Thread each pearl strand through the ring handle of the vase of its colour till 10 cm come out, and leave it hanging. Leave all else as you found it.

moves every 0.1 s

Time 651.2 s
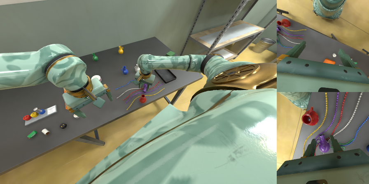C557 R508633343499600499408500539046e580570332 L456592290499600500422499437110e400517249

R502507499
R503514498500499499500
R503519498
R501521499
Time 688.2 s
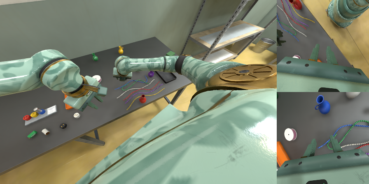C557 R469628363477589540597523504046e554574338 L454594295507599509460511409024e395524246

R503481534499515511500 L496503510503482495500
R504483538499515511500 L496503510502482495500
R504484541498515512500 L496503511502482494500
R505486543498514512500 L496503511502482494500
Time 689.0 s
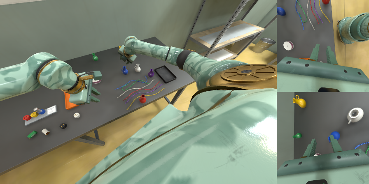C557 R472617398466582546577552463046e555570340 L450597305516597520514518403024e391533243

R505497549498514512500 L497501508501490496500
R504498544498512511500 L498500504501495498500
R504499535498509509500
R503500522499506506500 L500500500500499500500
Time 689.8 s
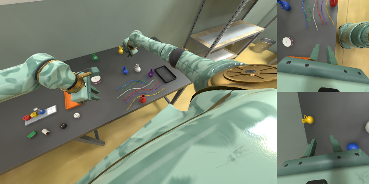C557 R474617419462578550558562447046e547569341 L449598308518596523525518405024e391535242

hold
hold
Re502492503
Re504484506
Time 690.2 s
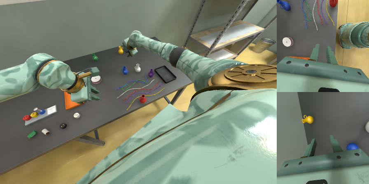C557 R474617419462578550558563448046e547568341 L449598308518596523525518405024e391535242

Re505481508
R500500499e504481507
R500501499e502481506
Re500481505
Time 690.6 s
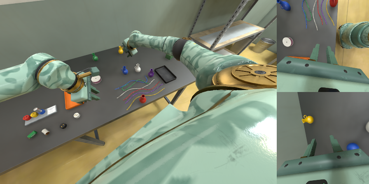C557 R473617419462577551558563448046e549560344 L449598308518596523525518405024e391535242

R501500499499500501500e499481505
Re499481505
Re497482504
R500500499e495482504
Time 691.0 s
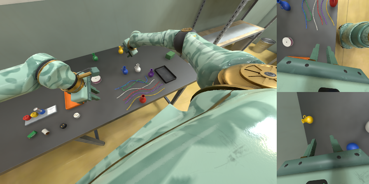C557 R474617419461577550557563447046e548552346 L449598308518596523525518405024e391535242

Re494481503
Re493482503
R501499499e493483502
Re495489501
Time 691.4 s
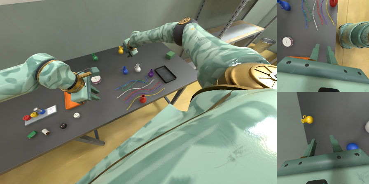C557 R474617419461577550557563448046e545544347 L449598308518596523525518405024e391535242

hold
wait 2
L500499500
hold
Re501501501 Le499503500
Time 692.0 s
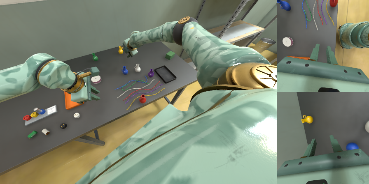C557 R474617419461577550557563448046e545544347 L449598308518596523525518405024e391535242

Re502502502 L501499499e498504501
Re503502502 L500499499e498504501
Re504503502 Le498503501
R500498499e504503503 Le498503501
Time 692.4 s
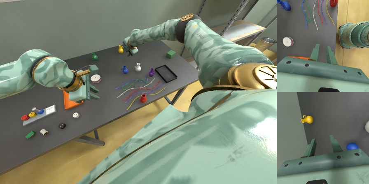C557 R474614418461577550557563448046e547541347 L450594307518596523525518405024e391534242

Re505504503 L501499499e498505502
Re506505503 Le497505502
Re506506503 Le497506502
R500498499e506507503 Le497507502
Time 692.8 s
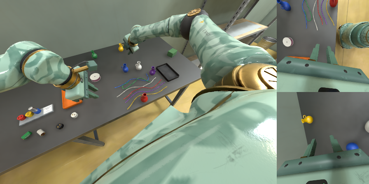C557 R476608417461577550557563448046e550537347 L451588305518596523525518405024e391530241

Re506507503 Le497507502
Re506508504 Le497507503
Re507510504 Le496508503
Re507510504 Le496509503
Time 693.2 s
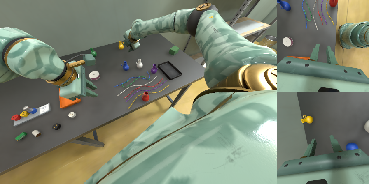C557 R478600414461577550557563448046e555533346 L453581303518596523525518405024e392526240

Re507510504 Le496509504
R500499498e507512504 L500499499e496510504
Re507513504 Le496510504
Re506514504 Le496510505
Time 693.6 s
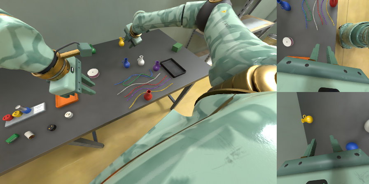C557 R480591411461577551557563448046e561529344 L456571299518596523525518405024e393520238

Re506515504 Le497511505
Re505515503 Le497510505
Re504513503 Le497508504
R500499499e504513503 Le497509505
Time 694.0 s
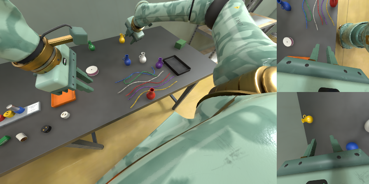C557 R483581407461577551557563448046e566526342 L459562296518596523525518405024e394515236

Re504516504 Le497511505
Re504516503 Le497511506
R500499499e503515503 Le497511506
Re503516504 Le498510506
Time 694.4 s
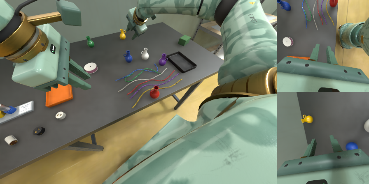C557 R487572403461577551557563448046e571522339 L462552292518596523525518405024e396510235

Re503517504 Le498510505
Re502517504 Le498510506
R500500499e502518504 Le498511506
Re502518504 Le498511506
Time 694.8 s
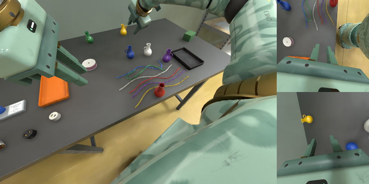C557 R490563399461577551557563448046e576521337 L465543288518596523525518405024e399506233

Re501517504 L500500499e499510505
Re500517504 Le499511506
Re500517504 Le499511506
R500500500e499515504 L500500500500501500500e500509505
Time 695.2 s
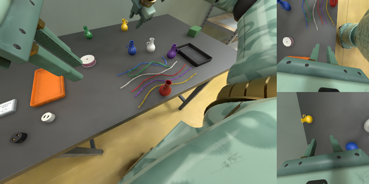C557 R493552395461577551557563448046e580518334 L469533283518596523525518405024e402500231

Re499515504 Le500509505
Re499514504 Le500509505
Re499511503 Le500507504
Re499509503 Le500506503
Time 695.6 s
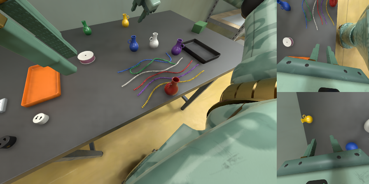C557 R496545392461577551557563447046e582516332 L472526280518596523524518405024e405496229

R500501499e499508502 Le500505503
Re499507502 L500501500e500504502
Re499506502 Le500504502
hold
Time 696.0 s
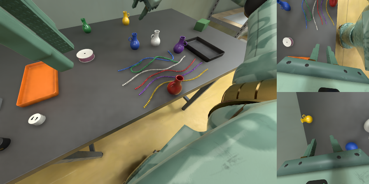C557 R497542390461577551557563447046e583515331 L473522278518596523524518405024e406494229

Re499504501 Le500503501
hold
hold
hold
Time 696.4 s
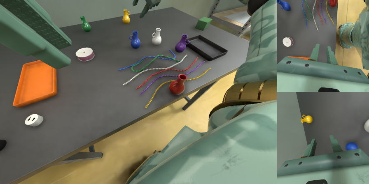C557 R498540389462577551557563447046e584514331 L474520278518596523524518405024e407493228

hold
hold
hold
R499495505498505505500
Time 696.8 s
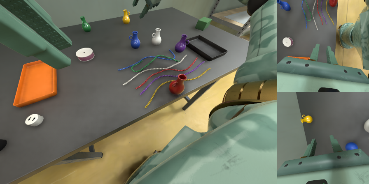C557 R498540389461577551556563447046e584514331 L474521278518596523524518405024e407493228

R497490510496510510500
R495490514495512513500
R495491515495512514500
R495492516495512514500
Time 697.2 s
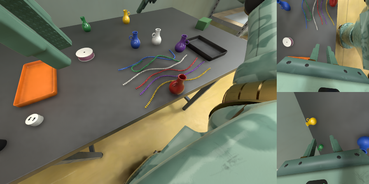C557 R496536396456573552533567434046e582514332 L474521278518596523524518405024e407493228

R494493517495512514500
R494495517495512513500
R494496518494512514500
R494497518494511514500
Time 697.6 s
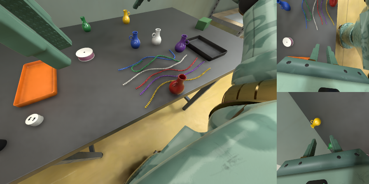C557 R493534403451568554507565425046e579514333 L474521278518596523524518405024e407493228

R494499519494511514500
R494500518494511514500
R494501519494511514500
R494501519494510514500
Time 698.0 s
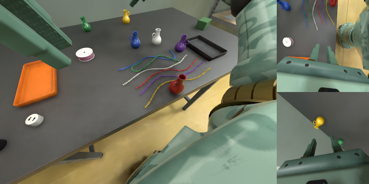C557 R490535412447563556482557420046e575516335 L474521278518596523524518405024e407493228

R494503519494510514500
R494505518493510514500e492503502
R494506518493510515500e492503502
R494506517493509515500
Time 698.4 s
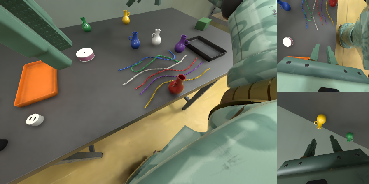C557 R487538420443558558460542419046e570518337 L473521278518596523524518405024e407493228

R495508517493509515500
R495509517492509515500
R496510516492509514500
R496511514492508514500
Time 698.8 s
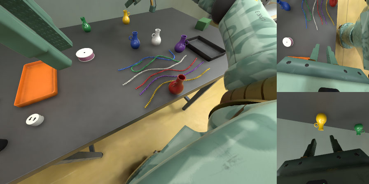C557 R485542427439552559443522421046e566521338 L473521278518596523524518405024e407493228

R495512513492508515500
R496513512492508515500
R497512510493507513500
R499507506496504508500
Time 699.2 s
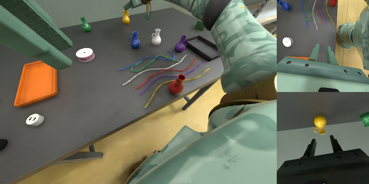C557 R483548431435547560432501427046e563526339 L473521278518596523524518405024e407493228

hold
hold
R500499499500500500500
R499500500
R495504503
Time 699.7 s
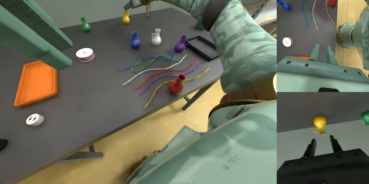C557 R483548432435546560432500427046e562527340 L473521278518596523524518405024e407493228

R491507508501500500500
R487508511
R487509513
R488507511
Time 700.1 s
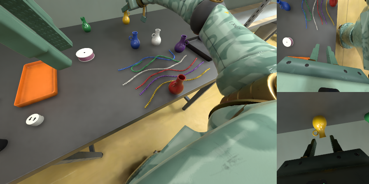C557 R478552436435546560432500427046e552530341 L473521278518596523524518405024e407493228

R492505508
R496502504
hold
hold
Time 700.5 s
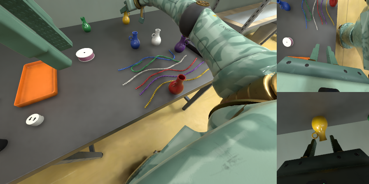C557 R476554438435546560432500427046e545532340 L473521278518596523524518405024e407493228

hold
hold
hold
R500498499
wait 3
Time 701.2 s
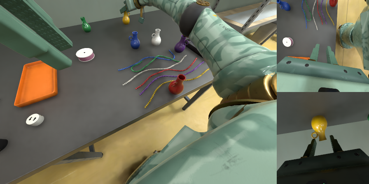C557 R476554438435546561432500427046e545532340 L473521278518596523524518405024e407493228

R501499500500500501460
R501499500500500501460
R500499499500500500469
R500499499
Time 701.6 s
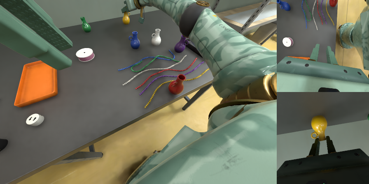C557 R476554438435545561432500427023e545532340 L473521278518596523524518405024e407493228

R502496497500504500500
R505493492500511500500e525479500
R507493486500515500500e528466497
R510498480499515500500e525465494
